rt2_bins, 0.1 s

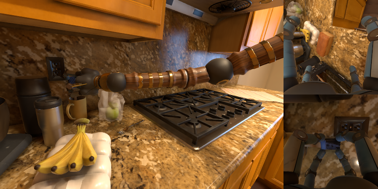R 700 -1053 190, 44 -89 -14, -59 -40 70, 49, tips 0 -35 178, 34 -1 178, -1 34 178, -35 0 178. L 685 -179 254, -14 -68 -72, -79 52 -33, 195, tips 0 110 179, 110 0 179, 0 -110 179, -110 0 179. Camera 780 -347 333, -56 -78 -29, -82 57 5

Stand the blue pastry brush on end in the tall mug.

0 128 128 127 128 128 128 210 128 128 128 128 128 128 128 128 128 128 128 128 128 128 128 128 128 128 0 128 128 128 128 128 128 128 128 128 128 128 128
